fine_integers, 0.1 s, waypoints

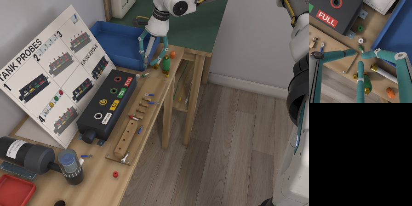R 592 -337 75, 21 12 -97, 18 -98 -8, 19, tips 0 -20 200, 7 4 191, -17 10 199. Base. Camera 204 397 741, 29 -61 -73, -90 -44 1
59195,-33657,7476,-30123,-2597,-3309,1870,0,-1958,19951,699,398,19127,-1692,995,19948,0,0,0

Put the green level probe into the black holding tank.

59213,-33600,7447,-30119,-2404,-3188,2275,0,-1898,19945,1299,798,19627,-1625,935,19918,1,51,0
